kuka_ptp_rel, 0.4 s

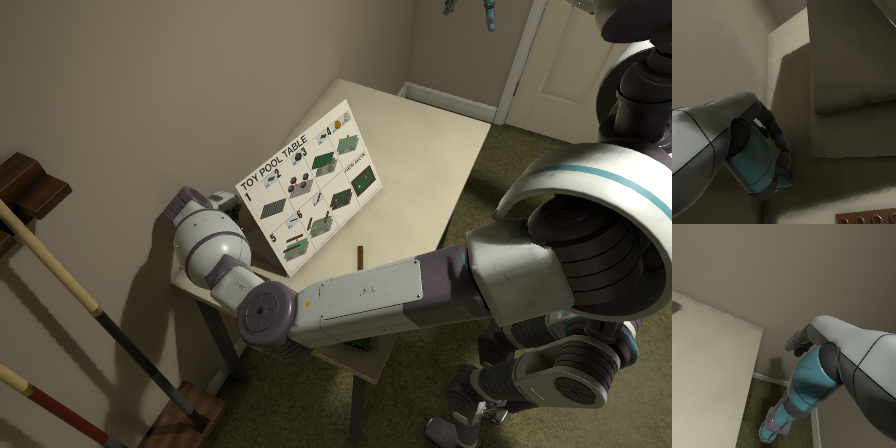R joints 16 73 12 109 68 -72 15, 605 -573 1111, 0 0 -100, 100 0 0, 119, tips 21 -14 152, 30 130 154, 6 130 155. L joints 66 36 -62 59 94 -53 -60, 808 257 766, 1 0 -100, -44 90 0, 1, tips 24 -41 133, 28 -70 135, 9 -55 79. Torso joints 533. Camera 47 690 1866, 39 -46 -80, -77 -64 0

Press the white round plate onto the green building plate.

R: PTP_REL {A1 0.11, A2 -0.01, A3 -0.14, A4 -0.20, A5 0.07, A6 0.08, A7 -0.14}
L: PTP_REL {A1 -3.41, A2 9.14, A3 2.08, A4 7.18, A5 3.64, A6 -0.93, A7 -2.47}
L: GRIP(0.0)
